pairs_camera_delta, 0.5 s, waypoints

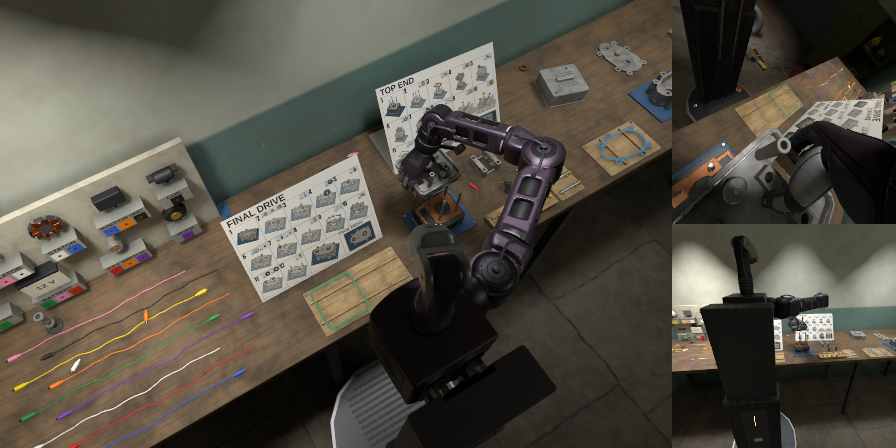R 231 -121 1362, 26 31 92, -71 70 -3, 50, tips 11 9 104, 16 73 105, 3 71 105, -12 69 102, -24 67 92. Base. Camera 1407, -5 -48 -88

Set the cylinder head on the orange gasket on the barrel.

position x=-2 y=+0 z=-6 rotation rx=+1.0 ry=+0.6 rz=-0.4 grip=-15 thumb thumb_x=+7 thumb_y=+57 thumb_z=-30 index index_x=+1 index_y=-37 index_z=-10 middle middle_x=+1 middle_y=-22 middle_z=-6 ring ring_x=+1 ring_y=-10 ring_z=-1 little little_x=+1 little_y=-3 little_z=+0 | base forward=+5 left=-29 turn_left=+0.0
